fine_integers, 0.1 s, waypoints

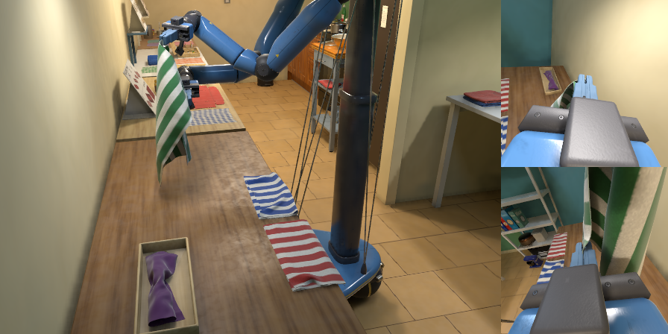R 587 142 1138, 2 98 -18, 100 -2 1, 5. L 645 146 1349, 50 85 -15, 86 -49 11, 2. Base. Camera 649 1578 1540, -17 -89 -42, -98 20 -2
58725,14177,113792,-13554,-13325,-11379,481,64499,14567,134861,-16986,-11029,-15573,212,0,0,0

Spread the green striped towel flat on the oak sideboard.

58740,13750,114447,-14177,-13020,-11722,6,65215,14470,135254,-17899,-14352,-17367,0,43,34,1
